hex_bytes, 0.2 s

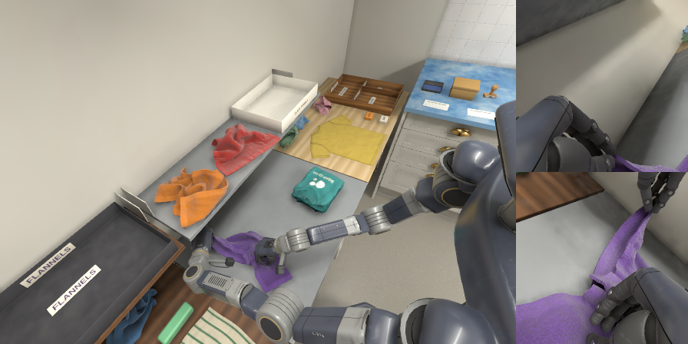R -51 955 447, -5 100 -3, -92 -4 38, 8, tips 15 33 124, 21 56 125, 4 57 125, -12 57 121, -28 59 109. L -261 874 527, -7 82 57, 10 57 -81, 0, tips 14 -41 125, 21 -53 126, 4 -53 125, -13 -47 122, -28 -49 110. Base. Camera 978, -6 71 70, 100 8 0

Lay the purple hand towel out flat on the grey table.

8057CD7FC800800800F7D8048227F07FF7D57F28007E77FA8007C57FF7FF7C18008068007FB800800800FFF800800800800800800800800800800800800800800800800800800
